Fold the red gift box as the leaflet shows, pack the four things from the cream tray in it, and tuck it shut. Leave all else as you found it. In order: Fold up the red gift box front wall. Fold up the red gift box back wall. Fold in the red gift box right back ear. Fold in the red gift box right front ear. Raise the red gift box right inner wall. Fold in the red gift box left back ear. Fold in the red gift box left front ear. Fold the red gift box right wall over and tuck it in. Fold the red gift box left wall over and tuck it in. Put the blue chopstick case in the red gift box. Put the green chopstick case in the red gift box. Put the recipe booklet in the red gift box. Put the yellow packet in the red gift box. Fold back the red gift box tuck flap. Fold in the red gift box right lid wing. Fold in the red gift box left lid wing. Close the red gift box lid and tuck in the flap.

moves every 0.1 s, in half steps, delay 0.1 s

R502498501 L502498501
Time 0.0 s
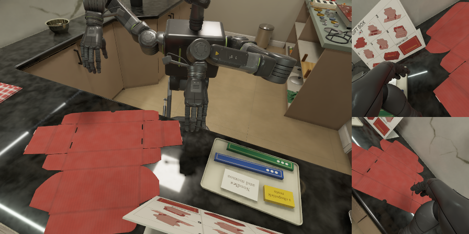C545 R428602428500600500497500400096t515488623i521606624m504606625r487607622l472604602e415564528 L518619371500600500503500600096t515512623i521394624m504394625r487393622l472396602e597585402

R502492501e492506499 L502492501e496504500
R503478503e477508497 L501478503e492510499
R502462505497500501500e466500494 L503460503497500501500e488506502
R502448505e464484492 L502446505e486496507
R503440503e467474486 L503438503e483486510
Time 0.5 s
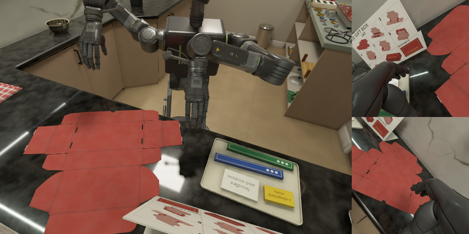C545 R428594428500600499497499400096t515488623i521606624m504606625r487607622l472604602e409563527 L518610372500600499503501600096t515512623i521394624m504394625r487393622l472396602e595586403

R502446501e473468487 L502448501e485482511
R503452499e477466488 L503454499e486478512
R503452497e480464490 L503454499e486478512
R503454499e482464491 L503456499e487478510
R503454499e483464489 L503458499e485480509
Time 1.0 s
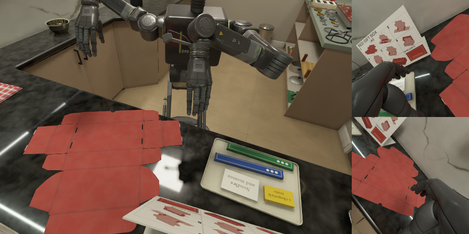C545 R428582428500600499497499400096t515488623i521606624m504606625r487607622l472604602e404555524 L518599372500600499503501600096t515512623i521394624m504394625r487393622l472396602e592580406

R503456497e483466489 L503460499e483484510
R502462496502500501500e483468489 L501466498502500501500e483492510
R502478496e487478490 L503480497503500499500e482504508
Re492494494 L503494499e485514505
Le491514501
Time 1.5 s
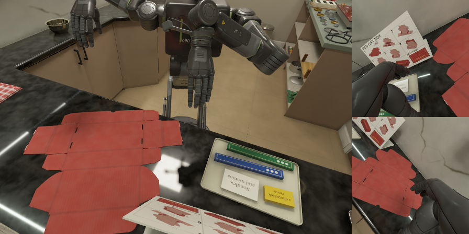C545 R428576428500600500497500400096t515488623i521606624m504606625r487607622l472604602e400548522 L518593371500600500503500600096t515512623i521394624m504394625r487393622l472396602e589580408

hold
hold
hold
hold
B500494492
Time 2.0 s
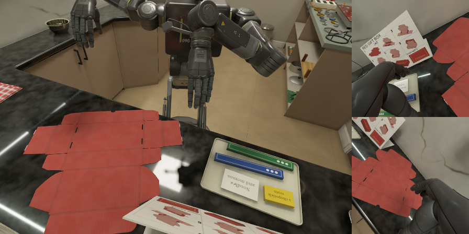C545 R428576428500600500497500400096t515488623i521606624m504606625r487607622l472604602e400549521 L518593372500600500503500600096t515512623i521394624m504394625r487393622l472396602e588581408

B500483477
L496498500 B499470460
B498460447
B498454439
B498452436
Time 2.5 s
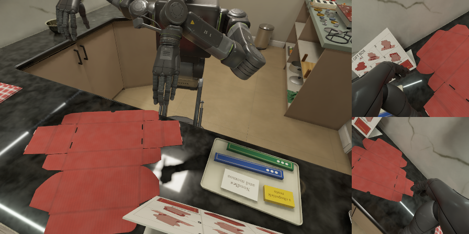C545 R401576446500600500481500402096t515488623i521606624m504606625r487607622l472604602e389549543 L481593376500600500519500598096t515512623i521394624m504394625r487393622l472396602e556580401

B497453437
R511494500500500500500 B498458444
B499467455
B499478470
B499490487
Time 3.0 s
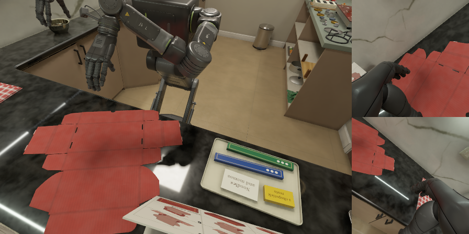C545 R373576474500600500463500407096t515488623i521606624m504606625r487607622l472604602e379548571 L438593390501600500537500593096t515512623i521394624m504394625r487393622l472396602e518581400

R508496497
hold
hold
hold
hold
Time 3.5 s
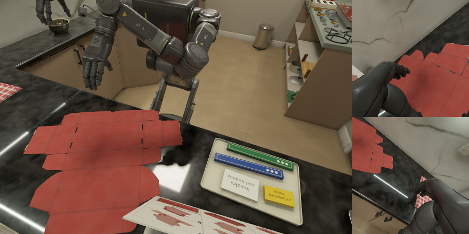C545 R374575474500600500463500407096t515488623i521606624m504606625r487607622l472604602e379549572 L439593390500600500537500593096t515512623i521394624m504394625r487393622l472396602e517580400

hold
hold
hold
hold
hold
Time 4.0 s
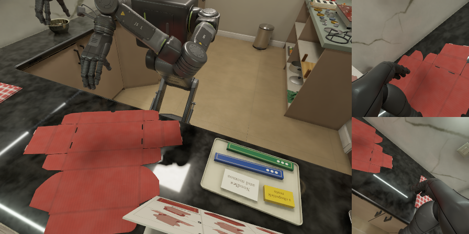C545 R373575474500600500463500407096t515488623i521606624m504606625r487607622l472604602e379549572 L438593390500600500537500593096t515512623i521394624m504394625r487393622l472396602e517580400

hold
R499498497
R496496494498500499500
R490494487496498498500e486514492
R482494480494496498500e478524486
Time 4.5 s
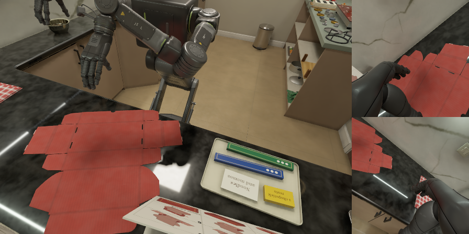C545 R372575473501600499463499407096t515488623i521606624m504606625r487607622l472604602e378550571 L438593390500600500537500593096t515512623i521394624m504394625r487393622l472396602e517580400

R474496470491496496500e471530477
R466498462489496495500e467536471
R460498455489496495500e461542464
R454502449487494495500e458548455
R452508439488494493500e457552447
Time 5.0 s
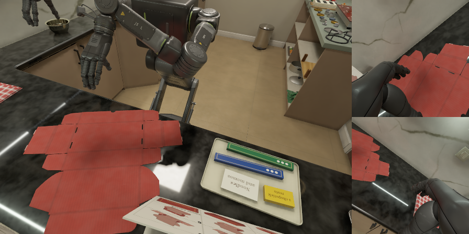C545 R362575461506599489467491406096t515488623i521606624m504606625r487607622l472604602e369559563 L438593390500600500537500593096t515512623i521394624m504394625r487393622l472396602e517580400

R448516431488494493500e456556434
R448524422490494494500e457560426
R452532413490494494500e461560417
R457542404492492492500e465560407
R465550397496492494500e473558402
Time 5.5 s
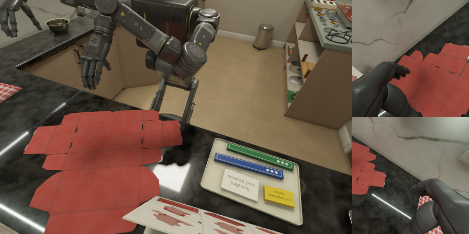C545 R350583443514597482472487405096t515488623i521606624m504606625r487607622l472604602e358575543 L438593390500600500537500593096t515512623i521394624m504394625r487393622l472396602e517581400

R475558392498490495500
R488568387500490496500
R501574382503488499500
R517574381506488500500
R531576383507486503500
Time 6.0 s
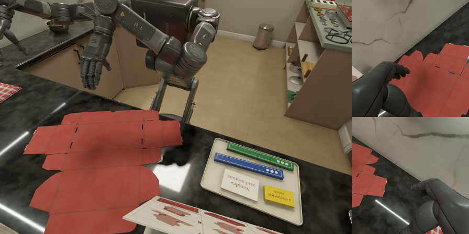C545 R347600414519597486481490402096t515488623i521606624m504606625r487607622l472604602e356588514 L438593390500600500537500593096t515512623i521394624m504394625r487393622l472396602e517580400

R542576388507486503500
R553572394508486506500
R562568402510484506500
R567562411511484509500
R570556421511484511500
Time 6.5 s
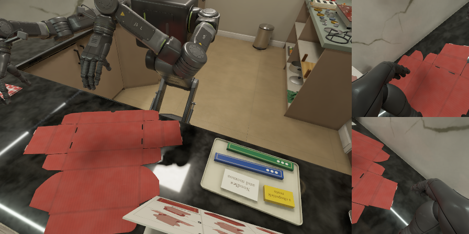C545 R360619388517599498495498400096t515488623i521606624m504606625r487607622l472604602e365594486 L438593390500600500537500593096t515512623i521394624m504394625r487393622l472396602e517580400

R570548430509484510500
R568542441509484510500
R561534452507486509500
R555528460506488511500
R545520471505492509500
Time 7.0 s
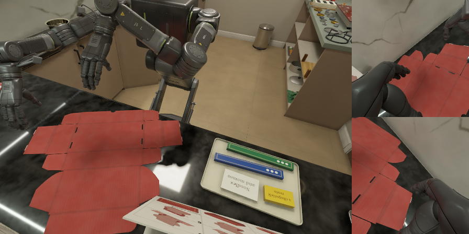C545 R375630373508599507508506400096t515488623i521606624m504606625r487607622l472604602e376595470 L438593390500600500537500593096t515512623i521394624m504394625r487393622l472396602e517580400

R534514480504494506500
R523508486503496503500
R514504493501496503500
hold
hold
